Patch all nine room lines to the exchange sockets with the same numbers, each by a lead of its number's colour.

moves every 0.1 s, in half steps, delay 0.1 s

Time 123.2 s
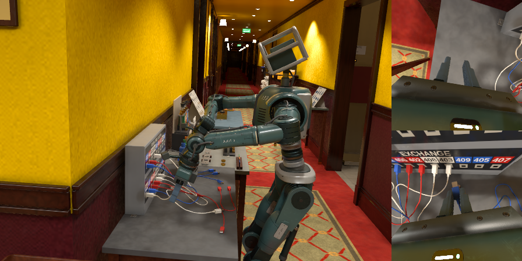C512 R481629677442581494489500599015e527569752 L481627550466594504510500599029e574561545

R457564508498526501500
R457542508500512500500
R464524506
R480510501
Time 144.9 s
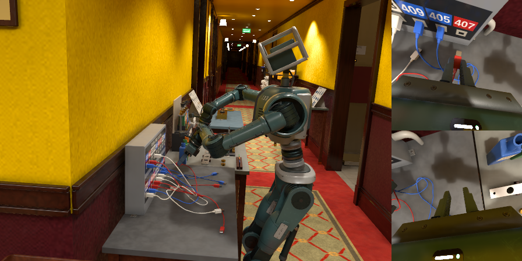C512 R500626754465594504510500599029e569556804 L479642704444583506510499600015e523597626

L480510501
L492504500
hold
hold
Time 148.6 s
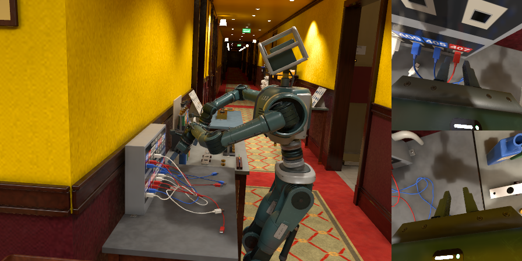C512 R500626754465594504510500599029e569556804 L470637704444582507511499599029e522593629

L540442443500510500500e490482426
L530462419500516500500
L524480406498520501500
L519494403498522501500
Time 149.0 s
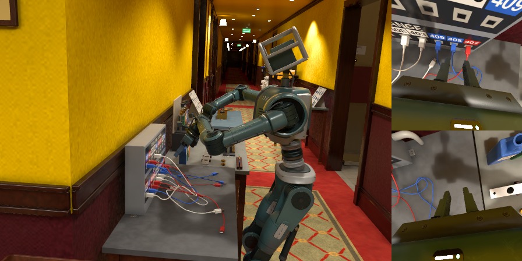C512 R500626754465594503510500599029e569556804 L478626690444582512520499598029e520590613

L516518408499524498500
L514542417499526498500
L511570443500526500500e542508426
L507588471500524500500
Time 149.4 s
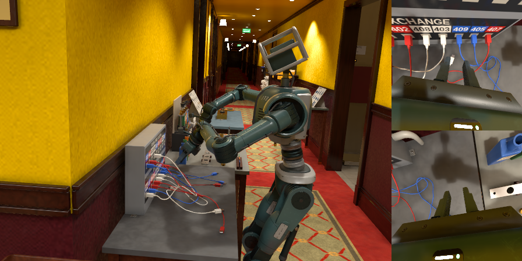C512 R500626754465594504510500599029e569556804 L482634670448582524540499591029e530591585

L503582489500518500500
L501564498500512500500
L500536500500506500500
hold
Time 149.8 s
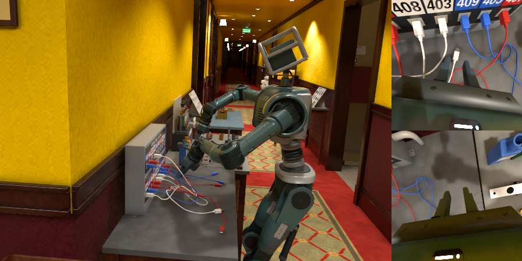C512 R500626754465594504510500599029e569556804 L482648669450582529549499587029e534595582

hold
hold
L493514504
L486530508498502499500
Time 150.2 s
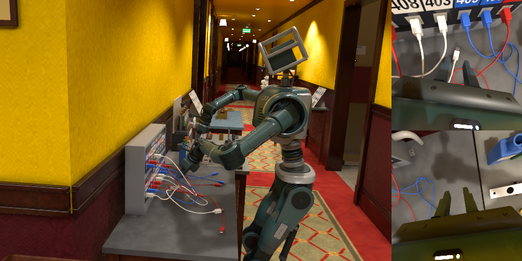C512 R500626754465594504510500599029e569556804 L482648669450582529549499587029e534595582

L482540511
L482540511499502498500
L486538508
L488530508
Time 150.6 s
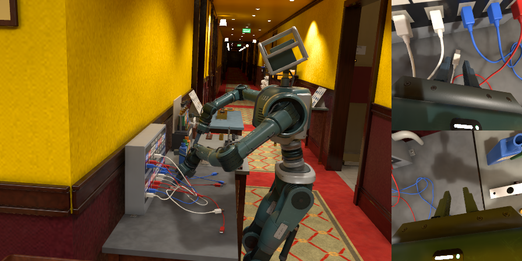C512 R500626754465594504510500599029e569556804 L478658672452583529551500586029e533599587

L491522505
L495516504e496500507
hold
L498502501
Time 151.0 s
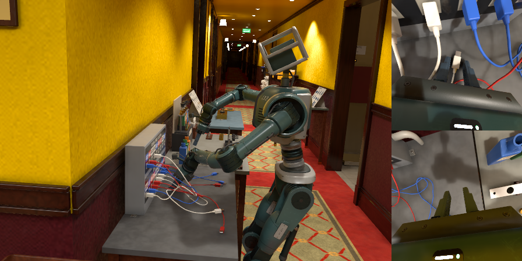C512 R500626754465594504510500599029e569556804 L476662673452583529551500586029e532600589

hold
L500500500500500500471
hold
hold
hold
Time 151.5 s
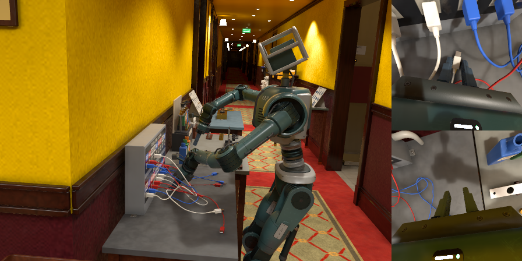C512 R500626754465594504510500599029e569556804 L476662673452583529551500586017e532600589

hold
hold
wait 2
L516496489
L534488480
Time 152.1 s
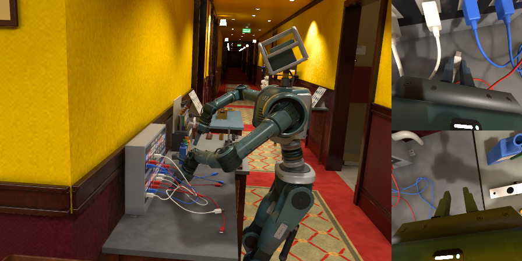C512 R500626754465594504510500599029e569556804 L477662672452583529551500586015e532600589

L541464476
L541436476499498498500
L526410482499492498500
L511394493500484500500e485462490
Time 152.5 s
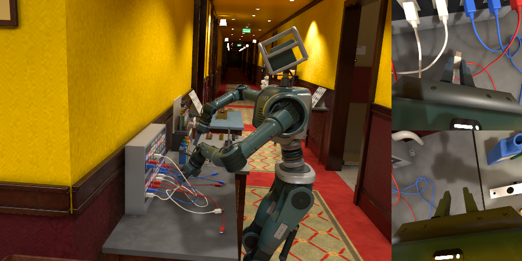C512 R500626754465594504510500599029e569556804 L485651667452583528549499587015e535597581

L503388503501478502500e472462510
L498388515501474502500
L494402539501472502500
L493416564501470502500
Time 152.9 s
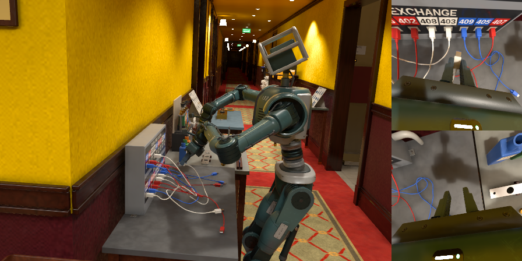C512 R500626754465594504510500599029e569556804 L486627669447582520534499594015e530590583

L489436582500472500500
L483452588501476502500e457478616
L466472572501482502500
L449488549501488502500
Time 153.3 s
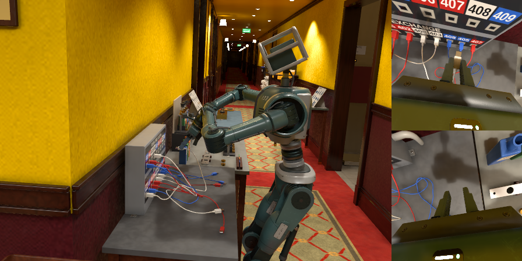C512 R500626754465594504510500599029e569556804 L482614686443582509514500599015e520586605

L447500527
L455504510
L474504503500500500500
hold
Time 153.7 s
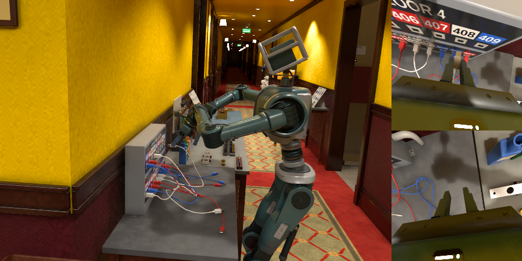C512 R500626754465594504510500599029e569556804 L472614692443582506510500600015e517584616

hold
hold
hold
hold
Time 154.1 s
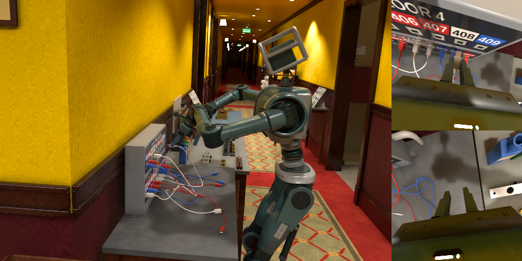C512 R500626754465594504510500599029e569556804 L472614692443582506510500600015e517584616

hold
hold
hold
hold
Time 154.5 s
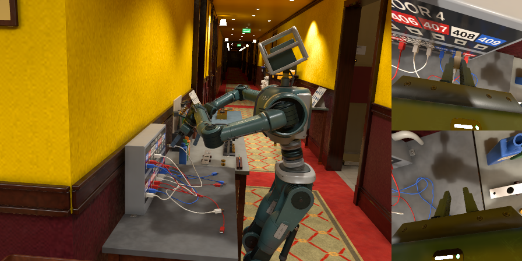C512 R500626754465594504510500599029e569556804 L472614692443582506510500599015e517584616

hold
hold
L489500499
L479498500
L478498502
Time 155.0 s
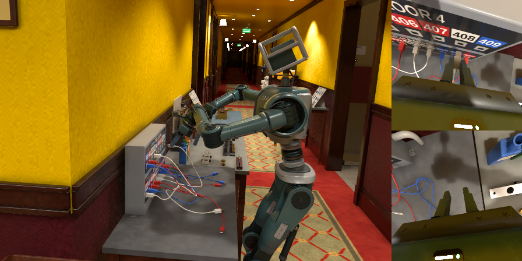C512 R500626754465594504510500599029e569556804 L470614691443582506510500600015e517584616

L482500503
L484502502
L484502500501500502500
L482500501
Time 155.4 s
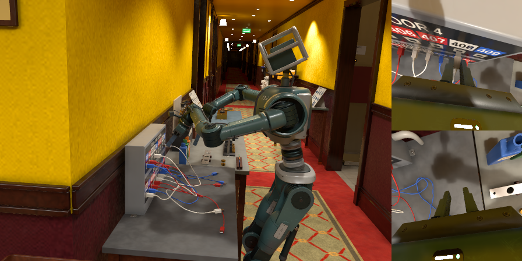C512 R500626754465594504510500599029e569556804 L466614692443582506510500600015e517583617

L478500502
L469500502
L465500501
L467500501
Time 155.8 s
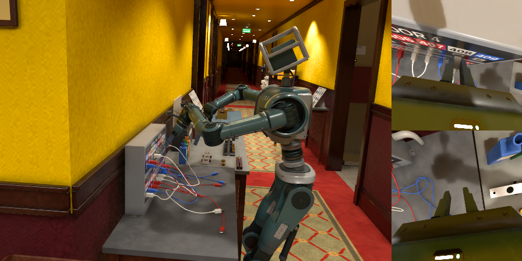C512 R500626754465594504510500599029e569556804 L464614692444582506510500599015e517582619

hold
L473502501
hold
L475502501
L487500499
L500498500e501500487
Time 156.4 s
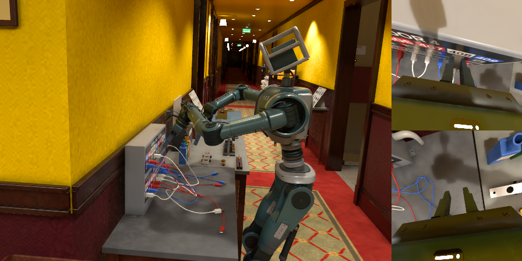C512 R500626754465594504510500599029e569556804 L463614693445583506510500599015e517582619

L502498499e499496490
L502498499
hold
hold
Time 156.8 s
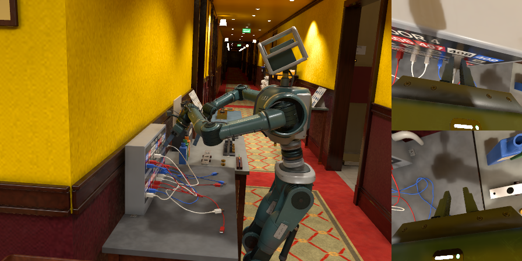C512 R499626754465594504510500599029e569556804 L463614692443582506510500599015e517582618

L502498499500500500518
hold
hold
hold
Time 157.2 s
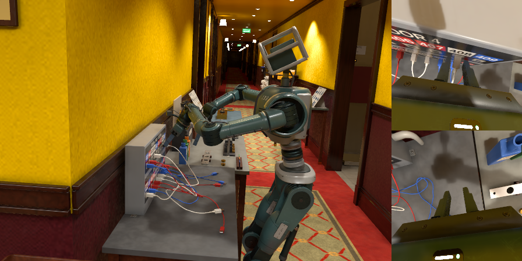C512 R500626754465594504510500599029e569556804 L464613692443582506510500599033e517582618

L502496499
L518470499
L535444499500502500500
L549432499500514500500
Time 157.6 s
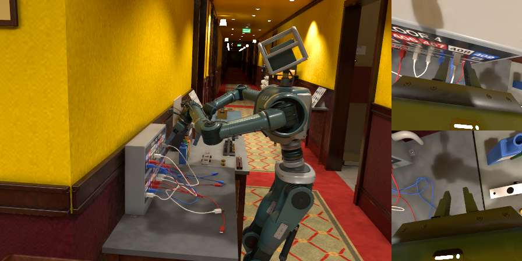C512 R500626754465594504510500599029e569556804 L468607692443582507511500599033e516580617

L558438501500530500500
L552464502500546500500
L541492507500558500500
L536512509500562500500e510506447
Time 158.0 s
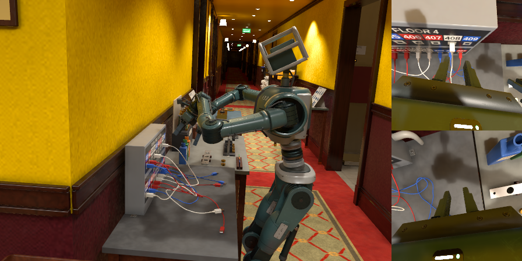C512 R500626754465594504510500599029e569556804 L479599693447581525542500591033e517578608

L534518509499562498500
L533518507499560498500
L533518507500562500500
L535518505500562500500
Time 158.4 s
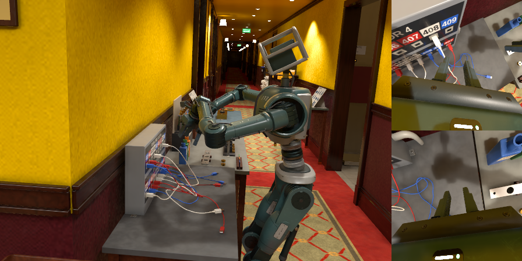C512 R500626754465594504510500599029e569556804 L486602694462582544575500566033e519580600

L535518505500562500500
L535518505500562500500
L534518503500562500500
L535518501500562500500
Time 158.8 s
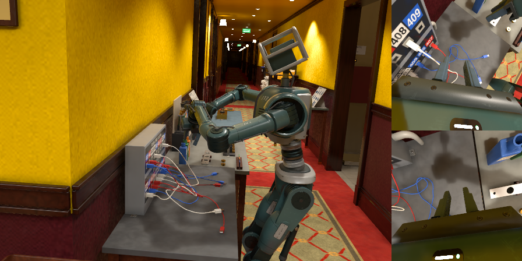C512 R500626754465594504510500599029e569556804 L494606695486582556597500524033e521582595

L537518500500562500500
L537518500500562500500
L535518499498564501500
L534518497498564501500
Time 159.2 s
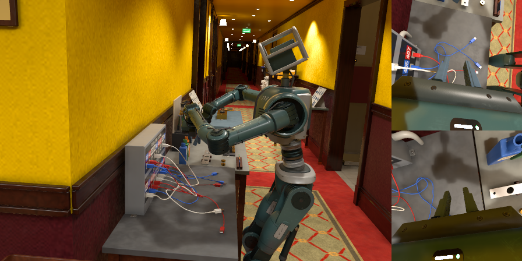C512 R500626754465594504510500599029e569556804 L502610695514581556597500476033e522585596

L534518497500562500500
L536518496500562500500
L534518495501562502500
L533518493501562502500e491494536
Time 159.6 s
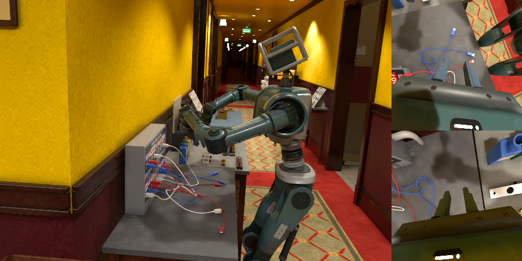C512 R500626754465594504510500599029e569556804 L510614694538582543575500434033e520586603

L531518491500560500500
L531518491500562500500
L531518491500562500500
L529518492498562501500e494492545
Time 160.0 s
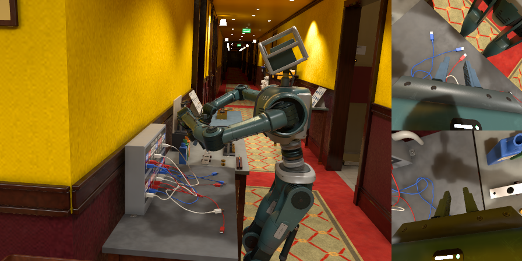C512 R500626754465594504510500599029e569556804 L517618692554582521536501407033e518585612

L529522492498562501500e490474540
L526538491501562502500e489466536
L523558492500558500500e494474539
L517584493500544500500e502500537
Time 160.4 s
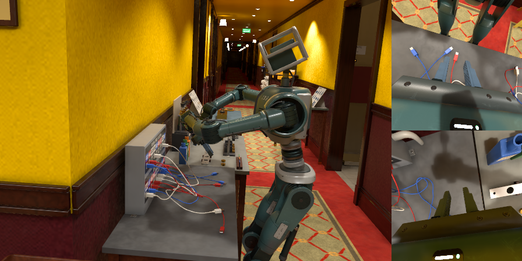C512 R500626754465594504510500599029e569556804 L523627690557582491484500401033e516580624

L511600495500528500500e510528528
L505592496500514500500e514536519
L500574500
L500540500
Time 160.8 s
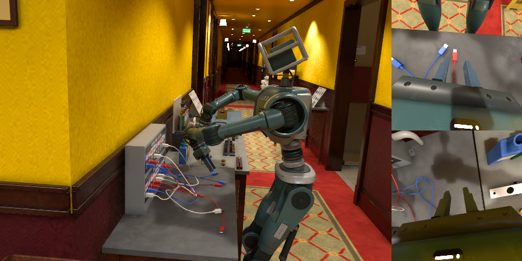C512 R500626754465594504510500599029e569556804 L525645689555581483471500404033e518585628

hold
hold
hold
hold
L508516498502494501496
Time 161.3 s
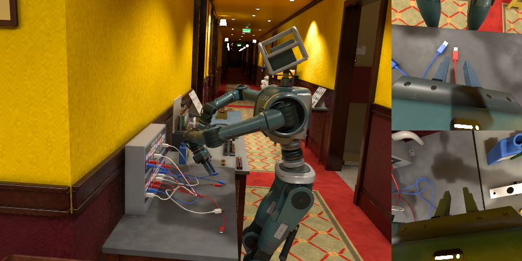C512 R500626754465594504510500599029e569556804 L525648689555582483471500404033e519587629

L515532496502486501500
L519540495500484500500
L520542497500484500500
L520540497500488500500
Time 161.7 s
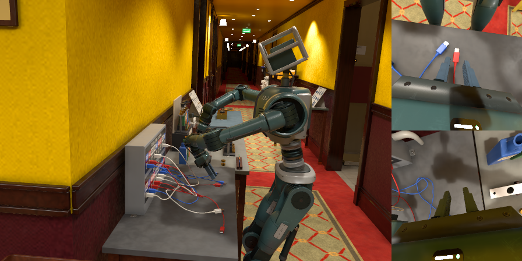C512 R500626754465594504510500599029e569556804 L528654689556582488479501402029e520591626

L515532496500494500500
L510524497
L506516498500498500500
L502508501
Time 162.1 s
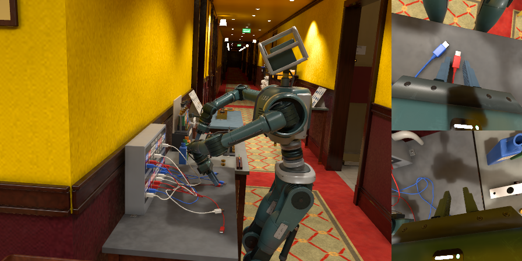C512 R500626754465594504510500599029e569556804 L531661688556582492484501401029e522595623

L500502500
hold
L500500500500500500471
hold
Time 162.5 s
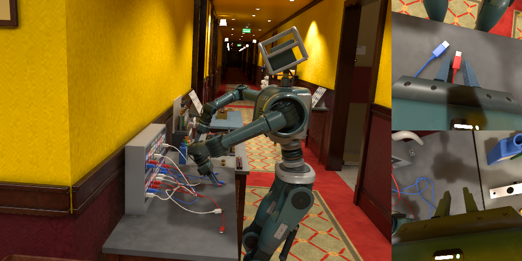C512 R500626754465594504510500599029e569556804 L532662688557582492485501401028e522596623

hold
hold
hold
hold
L496482501e491484498
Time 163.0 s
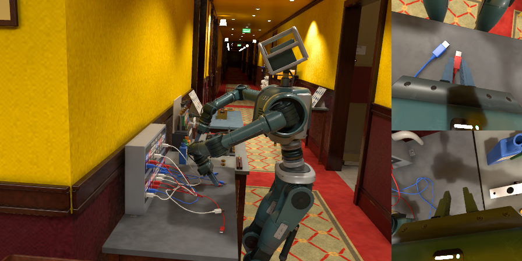C512 R500626754465594504510500599029e569556804 L532662688557582492485501401015e522596623

L492462500500498500500
L488444501500490500500
L488430501500478500500
L488420503500462500500
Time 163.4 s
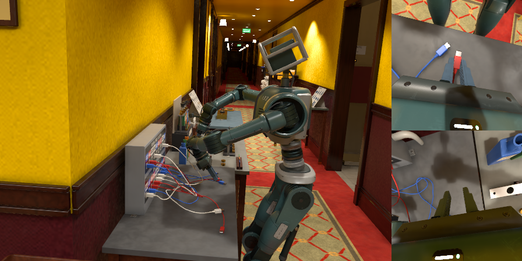C512 R500626754465594504510500599029e569556804 L530653688557582495491501400015e520591621

L488416503500448500500
L490418501499442498500e497468430
L492422500501442498500
L490424503502440499500
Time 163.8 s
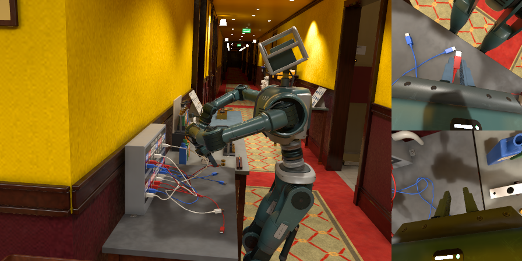C512 R500626754465594504510500599029e569556804 L527635688554582517530500405015e519585609

L490426501500440500500
L489428499499440498500
L487428499499438498500
L487426499500440500500e509458452
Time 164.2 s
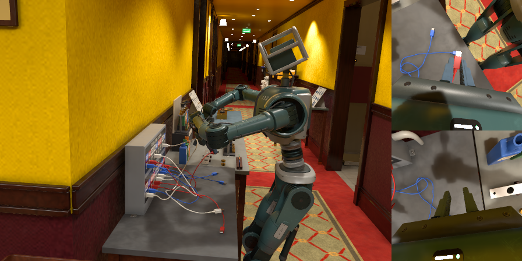C512 R500626754465594503510500599029e569556804 L525618689541582540569501428015e520579595

L487426497498438501500e509450456
L487420491493424506500
L493412481486420518500
L515488494502500506500 B500500500
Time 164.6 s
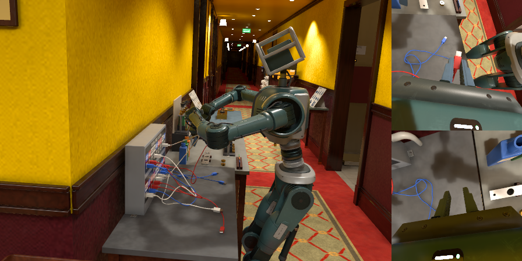C512 R498627755466594503511500599029e569556805 L520609691542572555586488450015e522578589

hold
hold
hold
hold
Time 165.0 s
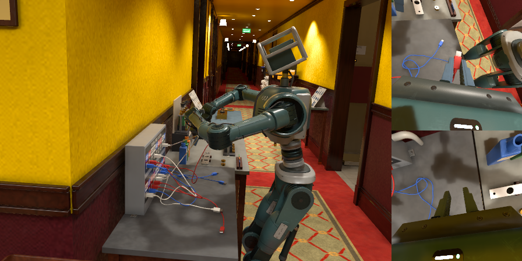C512 R499626754465594503511500599029e569556804 L521608691545570556583490446015e522578590

L500498494
L499500496
L499500496
L497500497
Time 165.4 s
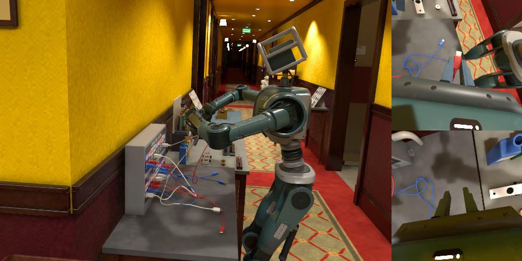C512 R499626755465594504511500599029e569556804 L521608692544570556584490446015e522578590

hold
L497502497
hold
L498502499
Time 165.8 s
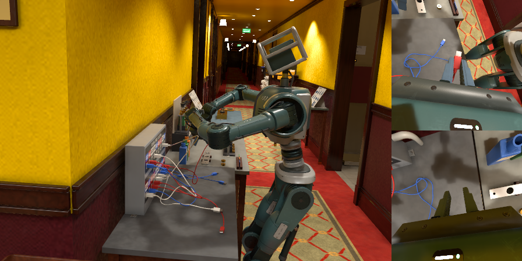C512 R499626754465594504511500599029e569556805 L520609692543571556584490447015e522578590

hold
L497502497
hold
R505496505501490502500 L496512499493494506500
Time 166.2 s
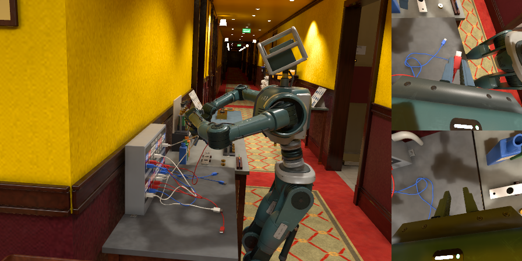C512 R499626754465594504511500599029e569556805 L519609692542571556585490448015e522578591

R510492514500476506500 L489528505494492510500
R515488523499462511500 L482546509495492512500
R516486529499454513500 L477560513495496512500
R519488530497450511500 L475566515495496512500
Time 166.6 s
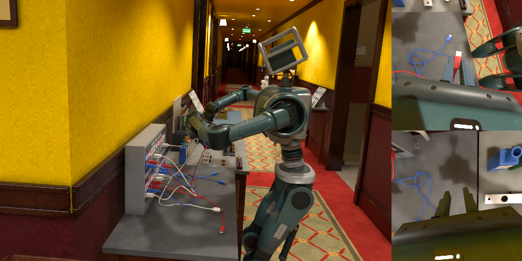C512 R502624758460592495489500599029e577557808 L517616694536575556588494452015e521579591

R519486530497448511500 L475566515496496509500
R521486530497448511500 L477564515496496509500
R523486529495448512500 L477564515496496507500
R523486529492448510500 L478562517496494507500
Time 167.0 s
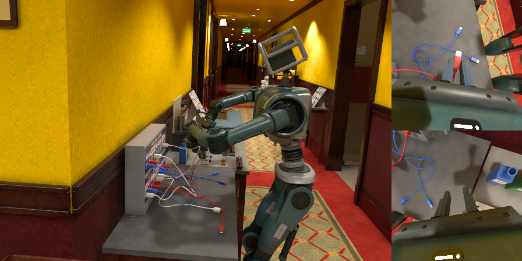C512 R506621765457587477452500588029e593559812 L511631697528579554589499455015e521584596

R521486530492448510500 L480562516495494505500e498516523
R520488526494454508500 L480562518495494504500
R518490520493462506500 L479560520497494503500
R512494513495474504500 L483558528497494503500
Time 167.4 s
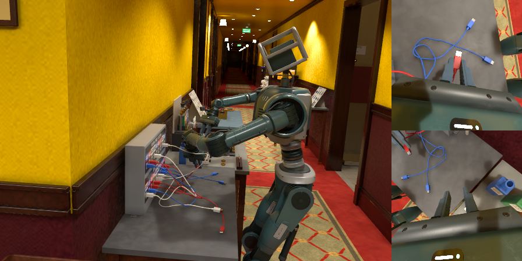C512 R511618771463583458424500565029e603561812 L507645701524582553591500459015e521589602

R505498505 L485552537497492503500
L491542548496492501500
L495530557498494501500
R500500500 L499518563499496502500
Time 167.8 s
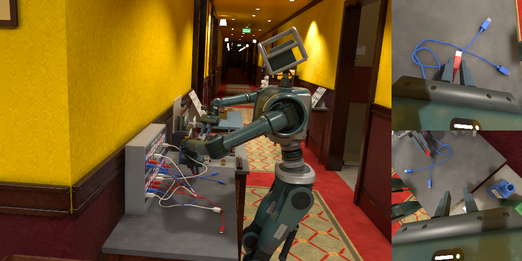C512 R512618772466582454419500559029e603561812 L504655711520583552593500463015e522594612

L504510565501496502500e499498563
L504506567500496500500
L504504565500496500500
L506502559
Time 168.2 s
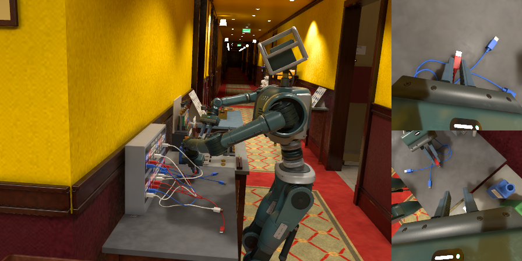C512 R512618772466582454419500559029e603560812 L505658727518583552594500466015e522595630

L503502549501498502500
L502500531
L501500512500498500500
hold
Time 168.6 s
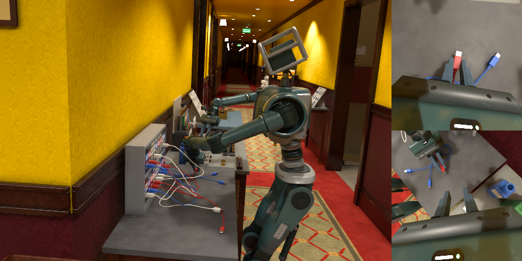C512 R512618772466582454419500559029e603560812 L506658734517583552594501467015e524595637

hold
L500494500500498500500
L504468505502486499500
L507436511502470499500
